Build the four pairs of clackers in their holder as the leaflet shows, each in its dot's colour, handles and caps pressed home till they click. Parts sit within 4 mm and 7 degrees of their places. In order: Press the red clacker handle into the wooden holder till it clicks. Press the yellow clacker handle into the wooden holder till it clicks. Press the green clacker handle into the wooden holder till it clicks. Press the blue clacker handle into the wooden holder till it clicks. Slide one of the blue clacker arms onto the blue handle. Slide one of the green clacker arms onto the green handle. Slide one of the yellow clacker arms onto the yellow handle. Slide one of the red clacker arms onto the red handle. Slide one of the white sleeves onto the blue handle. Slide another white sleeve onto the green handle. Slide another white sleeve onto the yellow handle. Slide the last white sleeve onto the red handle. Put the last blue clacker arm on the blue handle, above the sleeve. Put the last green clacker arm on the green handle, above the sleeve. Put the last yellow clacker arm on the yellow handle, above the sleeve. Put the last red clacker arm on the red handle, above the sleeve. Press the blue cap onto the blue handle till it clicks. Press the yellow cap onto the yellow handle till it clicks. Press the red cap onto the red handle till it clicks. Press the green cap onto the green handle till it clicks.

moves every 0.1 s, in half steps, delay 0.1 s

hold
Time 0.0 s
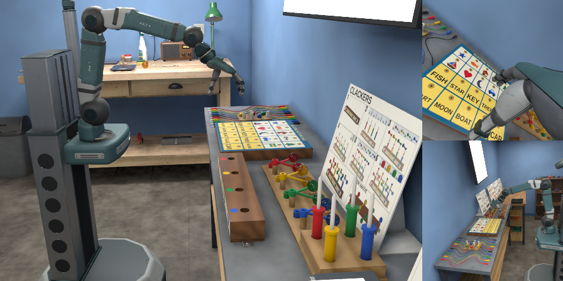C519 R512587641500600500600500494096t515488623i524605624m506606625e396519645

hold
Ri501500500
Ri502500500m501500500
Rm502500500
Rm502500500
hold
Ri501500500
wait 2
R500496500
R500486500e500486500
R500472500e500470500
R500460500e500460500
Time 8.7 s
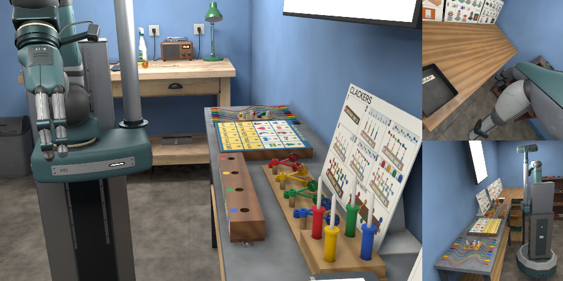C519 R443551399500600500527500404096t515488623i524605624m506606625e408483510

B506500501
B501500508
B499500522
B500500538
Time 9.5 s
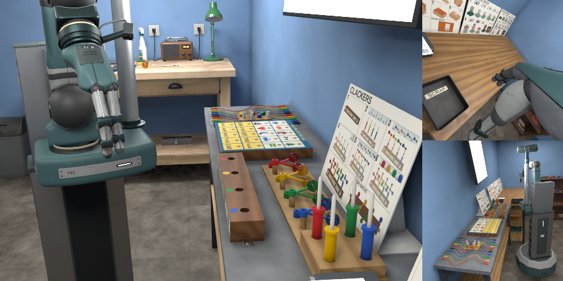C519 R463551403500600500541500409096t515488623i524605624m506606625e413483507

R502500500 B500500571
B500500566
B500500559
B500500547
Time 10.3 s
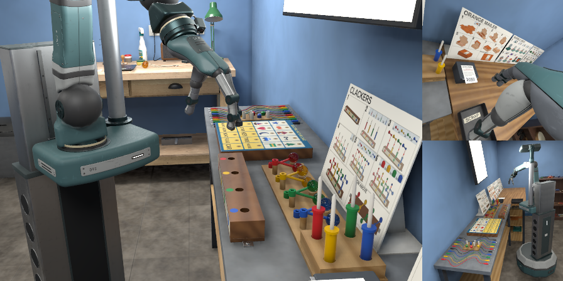C519 R500551428500600500567500426096t515488623i524605624m506606625e419483512

hold
hold
hold
E509505
E532516
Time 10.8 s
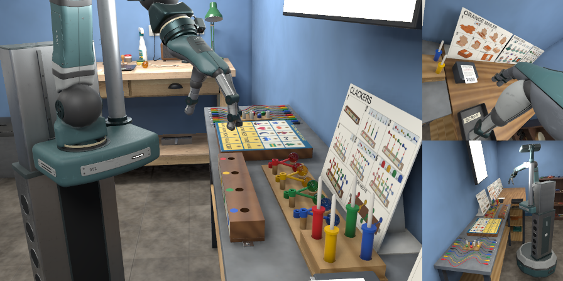C519 R500551428500600500567500426096t515488623i524605624m506606625e420483512

E566532
E599549
E624562
E636568
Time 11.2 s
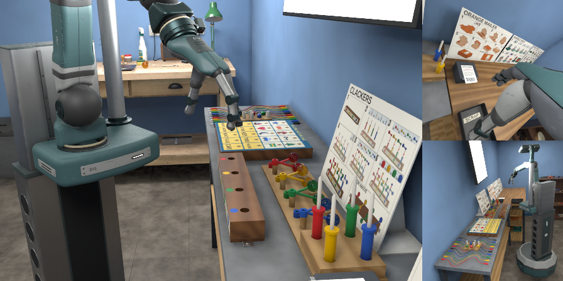C519 R499551428500600500567500426096t515488623i524605624m506606625e420483512

E634566
E617558
E586543
E550525
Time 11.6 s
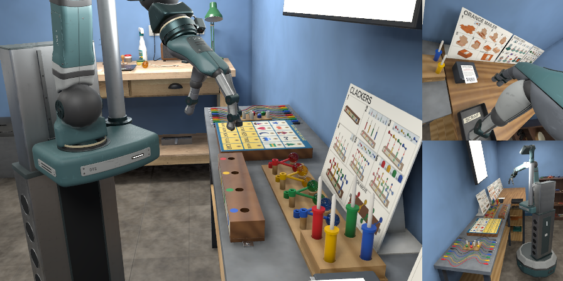C519 R499551428500600500567500426096t515488623i524605624m506606625e420483512

hold
hold
hold
hold
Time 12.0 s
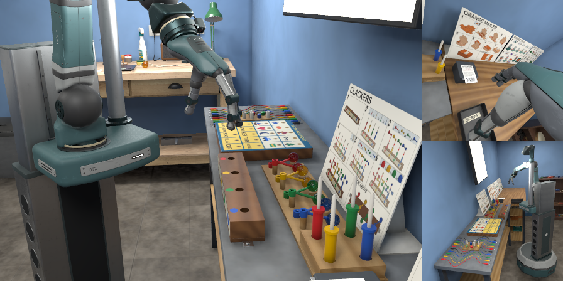C519 R499551428500600500567500426096t515488623i524605624m506606625e420483512

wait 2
R509506504500498500500t500508501i500489501m500492500
R522514511500494500500t500511501i500485501m500488500
R542526518500490500500t500513501i500486500m500488500
R561536525500488500500t500512500i500491500m500488500
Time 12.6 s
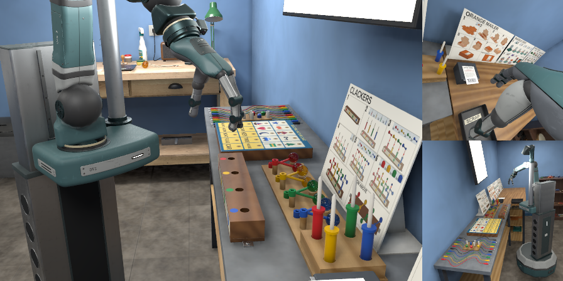C519 R502552429500600500568500427088t515495624i524595626m506600625e420483511

R575544531500484500500t500505500m500495500
R583550538500482500500t500505500m500495500
R587552538499482498500t500503500m500499500
R590552540499484498500t500511500i500495500m500495500
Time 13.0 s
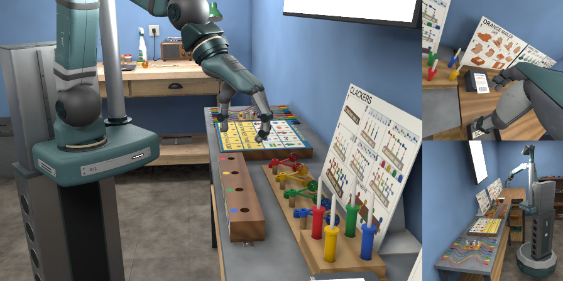C519 R516561435499600500576501435069t515504624i524587626m506590625e428484506

R588552540502484499500t500504500i500498500m500498500
R588552540500484500500t500512500i499494500m500493500
R590554540499484498500t500496500i500503500m501500500
R588552540499486498500i500503500m500501500
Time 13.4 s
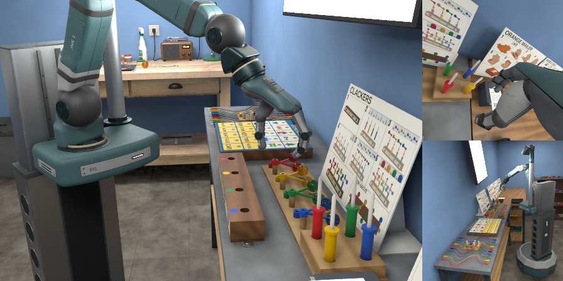C519 R534572442499600500583501445057t515512624i524583626m506586625e440489501

R580548536499488498500
R569542533499490498500m500501500
R551530526499494498500
R531516516499496498500
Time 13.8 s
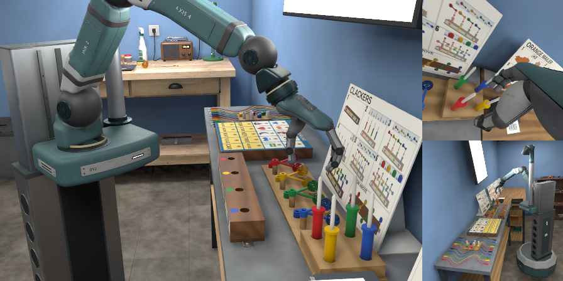C519 R551583449499600500588501453063t515508624i524586626m506586625e453495498

R515506508
hold
hold
R500500500500500500500
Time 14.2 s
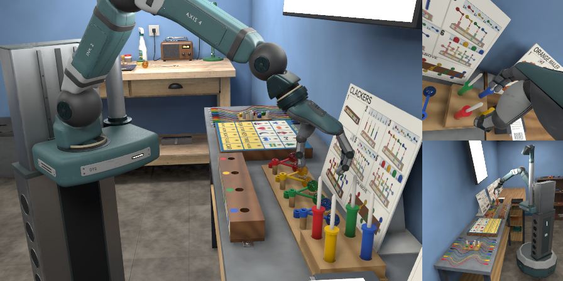C519 R555585451500600500589500455064t515508624i524586626m506586625e456497497

R500502500t500505500i500496500m500495500
R500510500
R500522500t500505500i500496500m500495500
R499540498t500504500i500495500m500495500
R499556498t500504500m500495500
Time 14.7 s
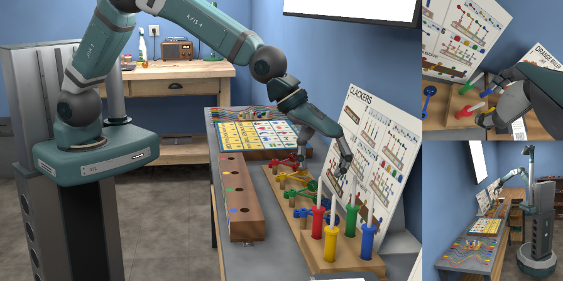C519 R555587451500600500589500455055t515512624i524583626m506582625e457497497

R501570498t500504500i500495500m500495500
R499576498t500504500i500495500m500495500
R500572500t500504500i500494500m500495500
R500564500t500504500i500494500m500495500
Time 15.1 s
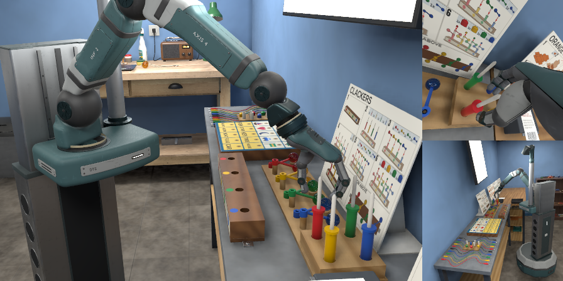C519 R555601451500600500589500455045t515516625i524577626m506576625e461502494

R500548500t500504500i500494500m500495500
R498530501t500504500i500494500m500495500
R498514501t500504500i500494500m500495500
Rt500505500i500494500m500495500
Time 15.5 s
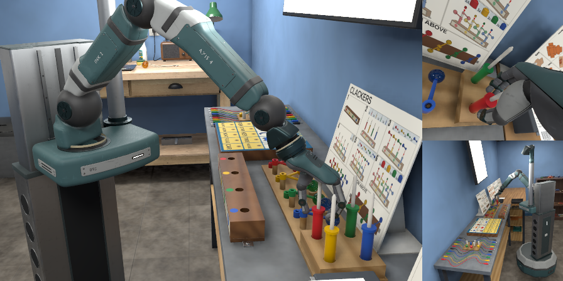C519 R555612451500600500589500455034t516521625i524570626m506570625e465506492

Rt500505500i500494500m500495500
Rt499505500i500494500m500495500
Rt499505500i500494500m500495500
Rt500505500i500494500m500495500
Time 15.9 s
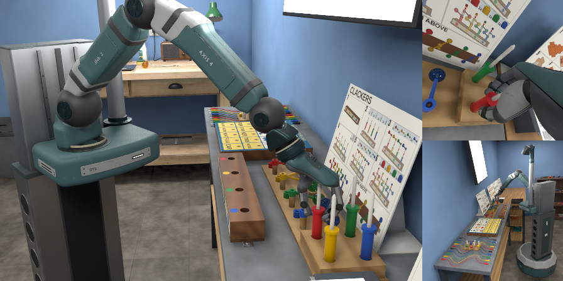C519 R555612451500600500589500455022t515526625i524562626m506564626e466506492

Rt500505500i500493500m500494500
Rt500502499i500497499m500499499
Rt501509498i499496498m500497498
R500500500t502516495i498494497m500495497
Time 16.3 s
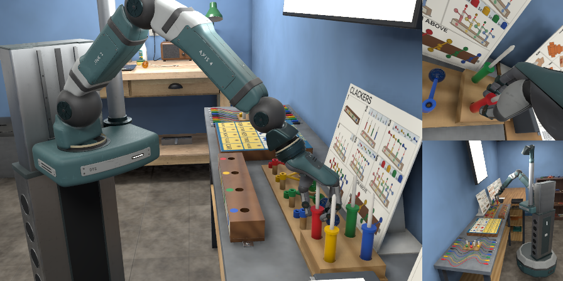C519 R555612451500600500589500455016t515527625i524558627m506560626e466506492

R500488500t502519494i498491496m499492496
R500472500
R500458500i498489496m499491496
R498452501i498490497
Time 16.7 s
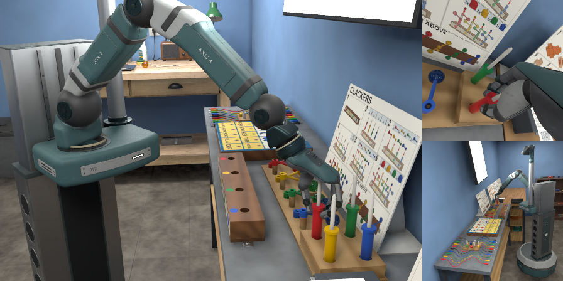C519 R556610451500600500589500455014t515531624i524558625m506560625e465505493

R496452507
R491458521500498500500
R482460548500494500500
R472460574500488500500
